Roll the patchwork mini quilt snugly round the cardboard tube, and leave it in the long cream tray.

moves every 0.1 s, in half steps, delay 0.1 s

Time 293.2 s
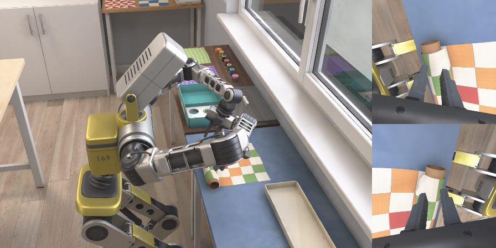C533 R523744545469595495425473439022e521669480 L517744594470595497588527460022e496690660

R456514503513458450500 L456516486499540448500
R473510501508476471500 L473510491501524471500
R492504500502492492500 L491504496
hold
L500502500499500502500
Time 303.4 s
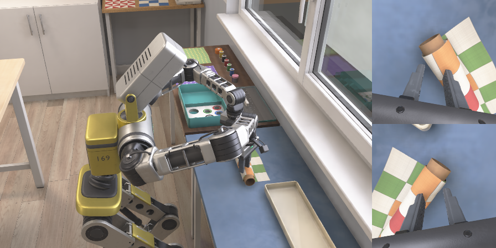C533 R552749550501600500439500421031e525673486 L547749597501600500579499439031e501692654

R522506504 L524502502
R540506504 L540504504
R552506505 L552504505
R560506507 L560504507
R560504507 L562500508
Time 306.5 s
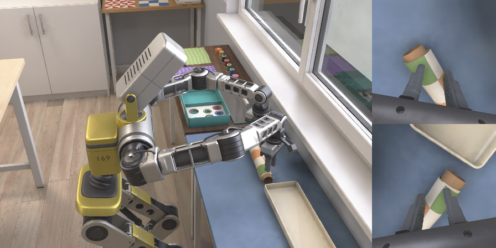C533 R579749553500600500439500421031e530684501 L574749599500600500579500439031e512695636

R508506502
L502502501
R502506501
L502500501
L498490499e500486500
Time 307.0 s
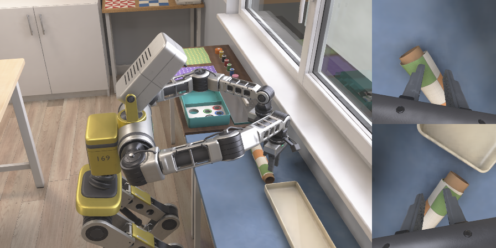C533 R580749553500600500439500421031e530685502 L575749600500600500579500439031e512695635

L488480499
L458484495
R500504500 L434498493
R496492501 L448512495
R488482499 L476520498
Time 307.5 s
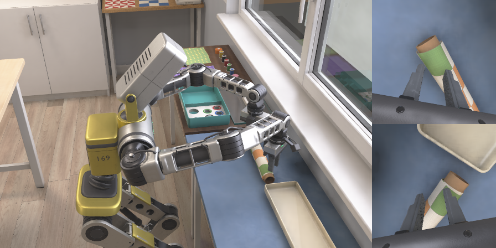C533 R580749553500600500439500421031e530684502 L565748599501600500579499439031e508692644

R460486496 L494516498
R434498493e490464452
R448512495e492476467
R480520497
R504516499 L510504501
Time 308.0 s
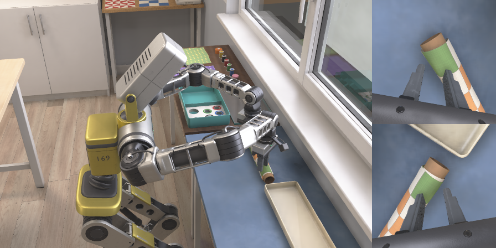C533 R569749552501600500439500421031e528679494 L564749598501600500579499439031e508693644

R518506503 L520502503
R532506504 L532502504
R545506503 L544502505
R550508505 L550504505
R550508505 L552502505
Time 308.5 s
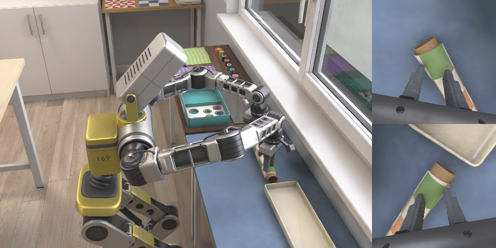C533 R580749553500600500439500421031e529683500 L575749599500600500579500439031e512695637

R544506505 L546500506
R536504505 L536502505
R522504504 L520502503
hold
L502504501
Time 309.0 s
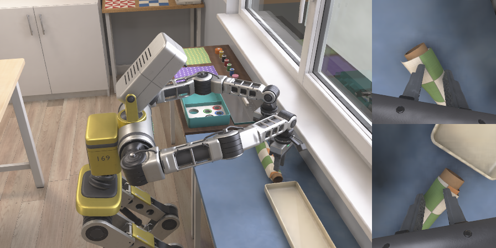C533 R586749553500600500439500421031e530688509 L581749600500600500579500439031e515696629

hold
hold
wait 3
R498490506500502500540 L499484502
R497476512502510501540 L492464508e492474514
R493478525503526497532 L470456529
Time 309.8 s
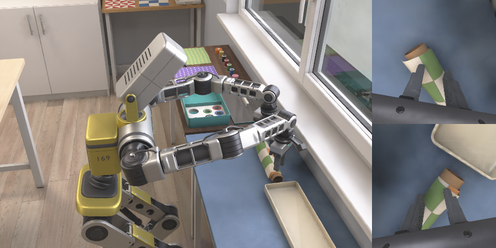C533 R586747554500600500436500423071e529687509 L580746601500600500579500439031e514693630

R489488536504540493500 L446458550
R486498544504548493500 L432462563
R486500544504550493500 L427462568
R486500546504550493500 L426464570
R484500545504550493500 L427464566e438484573
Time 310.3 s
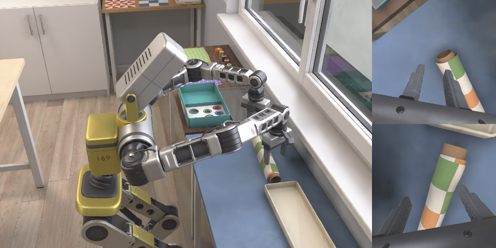C533 R583746564506600502412506453078e528684513 L565736615501600500579499439031e501688654

R484500545504550493500 L435468558e441484559
R488500540504546493500 L449476545
R493500525503528497500 L471486525
R498500508
hold
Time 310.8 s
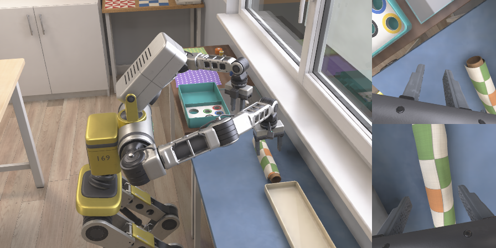C533 R579745574512599501402512487078e526683518 L552730627501600500579499439031e490686663

hold
R498520499500502500500
R498538499500504500500
R498546499500504500500
R498540501500504500500
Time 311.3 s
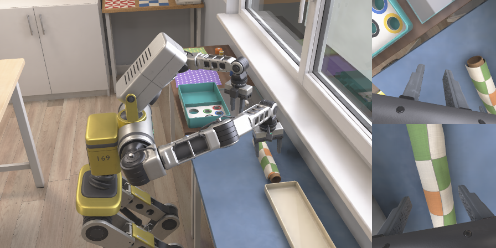C533 R579751574512599501401512489078e527686518 L552730627501600500579499439031e491686663

R498532501500504500500e499508504
R498524499
R500512500500502500500
R500506500
hold
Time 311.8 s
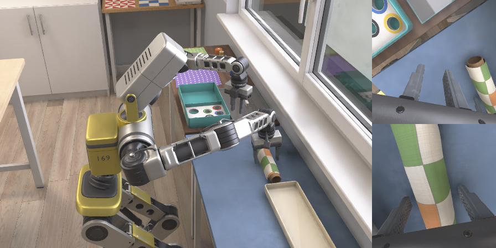C533 R579757574512599501401512491078e527688519 L552730627501600500579500439031e491686663

hold
R500500500500500500460
R500500500500500500460
R500500500500500500463
hold
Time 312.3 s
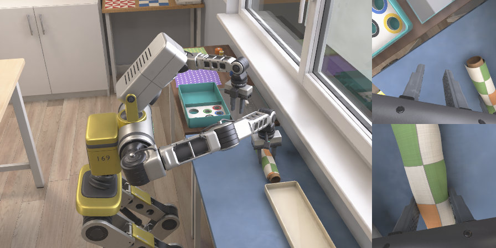C533 R579757574512599501401512492045e527688519 L552730627501600500579499439031e491686663

hold
hold
hold
R500474500
R502450494
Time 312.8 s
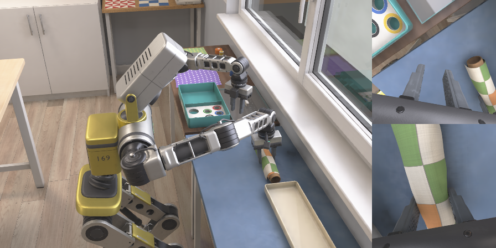C533 R579756574512599501401512491045e527687519 L553730627501600500579500439031e491686663

R506440470
R509448442500498500500
R511468416 L500500500
R514490400500498500500
R515502394
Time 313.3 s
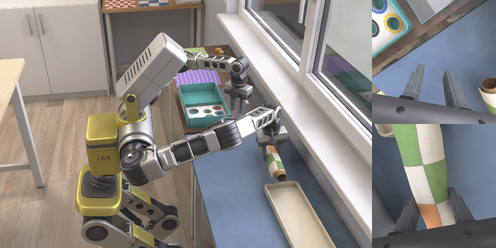C533 R581745557512599501401513490045e528678503 L552730627501600500579499439031e491686663

R515502394500498500500
R515500394e491488423
R516502392499498502500
R517500395499496502500
R515502394
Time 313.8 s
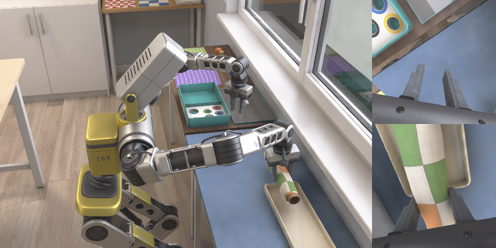C533 R586746525512599502402512487045e525676481 L552730627501600500579499439031e491686663

R515500394500498500500
R515502394
R517502395498498499500e482522442
R516502399e483522448
R513500410500498500500e485514461
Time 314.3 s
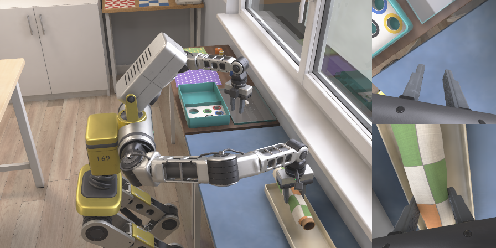C533 R590746499512599502402512486045e521681464 L552730627501600500579499439031e491686663

R510498430
R506500460
hold
hold
hold
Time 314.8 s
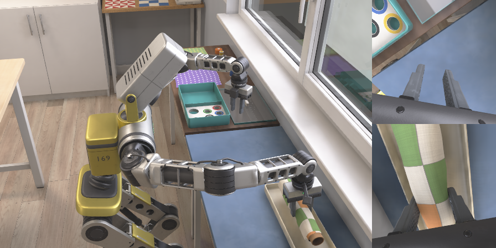C533 R591746490512599502402512485045e519682461 L552730627501600500579499439031e491686663

hold
hold
hold
R499498502
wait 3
R502518501
R502536501
R501542498
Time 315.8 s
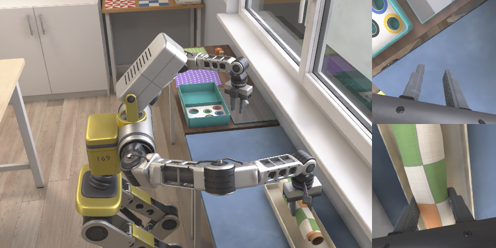C533 R592749490512599502402512485045e520684461 L552730627501600500579499439031e491686663

R501534498
R500526500
R500518500
R500510500
hold
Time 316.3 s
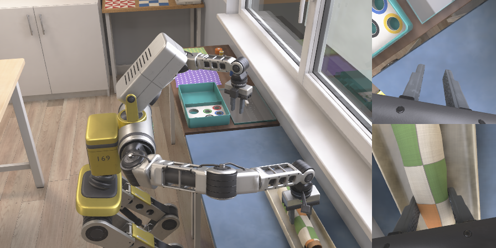C533 R592756490512599502402512485045e520686461 L552730627501600500579499439031e491686663

hold
hold
hold
R500500500500500500521
hold
hold
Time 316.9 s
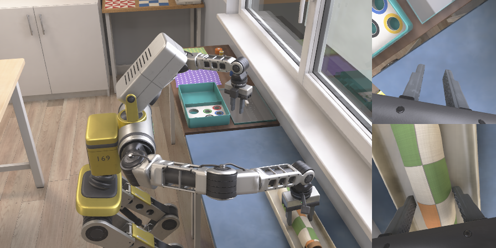C533 R592756490512599502402512485066e520686461 L552730627501600500579499439031e491686663

hold
R500488500
R498464501
R490436499
R480414497
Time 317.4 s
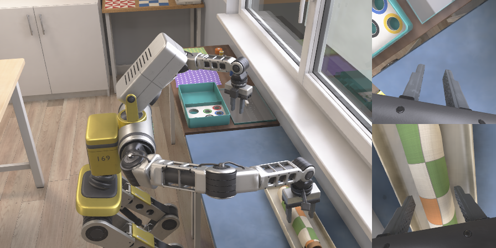C533 R591749490512599502402512485066e519683460 L552730627501600500579500439031e491686663

R462408494
R440416493e454454461
R426426491
R426434491
R444450492
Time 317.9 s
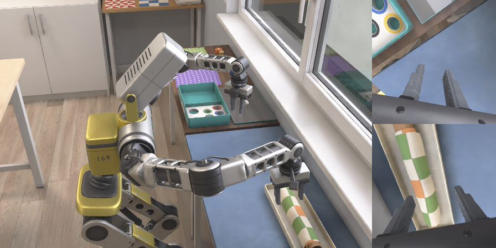C533 R574725488513599502402513485066e507673450 L552730627501600500579499439031e491686663

R472476497
hold
hold
hold
hold
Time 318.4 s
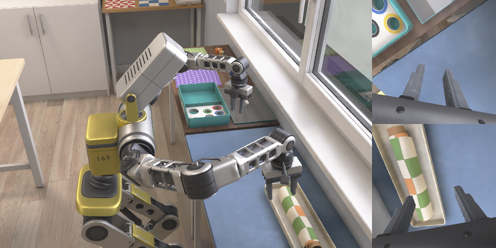C533 R572724488512599502402512485066e504672448 L552730627501600500579499439031e491686663

hold
hold
hold
hold
hold
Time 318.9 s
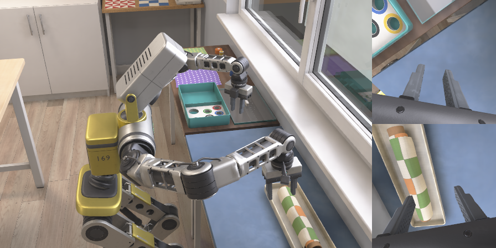C533 R572724488512599502402512485066e504672448 L552730627501600500579499439031e491686663

hold
hold
hold
hold
hold
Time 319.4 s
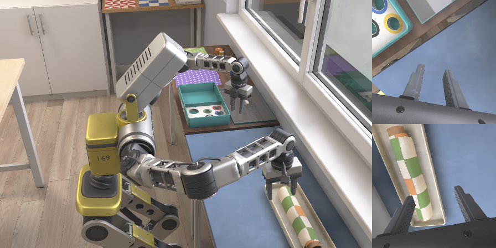C533 R572724488512599502402512485066e505672448 L552730627501600500579499439031e491686663

done
